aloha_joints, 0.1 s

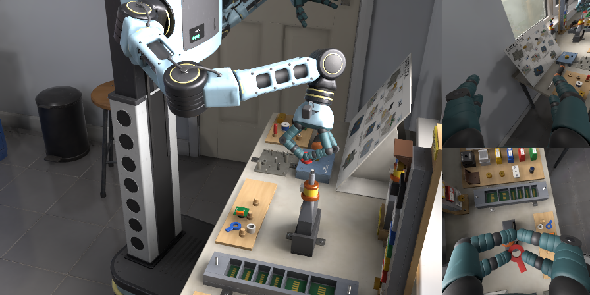R joints 72 36 -69 84 -127 115 34, 539 -281 217, 1 -45 -89, -100 -7 2, 0, tips 19 -6 109, 19 8 109, -19 15 109, -19 -15 109. L joints -35 25 81 116 112 -88 15, 286 498 323, 84 -40 -36, -52 -78 -35, 112, tips 19 66 131, 19 -66 131, -19 -66 131, -19 66 131. Torso joints 704. Base. Camera 854 -1223 834, -42 75 -51, 88 48 0
[-0.617, 0.440, 1.422, 2.033, 1.957, -1.543, 0.267, 1.00, 0.019, 0.066, 0.131, 0.019, -0.066, 0.131, -0.019, -0.066, 0.131, -0.019, 0.066, 0.131, 1.262, 0.622, -1.212, 1.458, -2.212, 2.011, 0.590, 0.00, 0.019, -0.006, 0.109, 0.019, 0.008, 0.109, -0.019, 0.015, 0.109, -0.019, -0.015, 0.109, 0.704, 0.000, 0.000, 0.000]

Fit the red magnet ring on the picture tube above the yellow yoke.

[-0.617, 0.439, 1.421, 2.033, 1.957, -1.543, 0.265, 1.00, 0.019, 0.066, 0.131, 0.019, -0.066, 0.131, -0.019, -0.066, 0.131, -0.019, 0.066, 0.131, 1.309, 0.576, -1.255, 1.301, -2.169, 1.995, 0.689, 0.00, 0.019, -0.005, 0.108, 0.019, 0.005, 0.108, -0.019, 0.012, 0.107, -0.019, -0.012, 0.107, 0.705, 0.000, 0.000, 0.000]
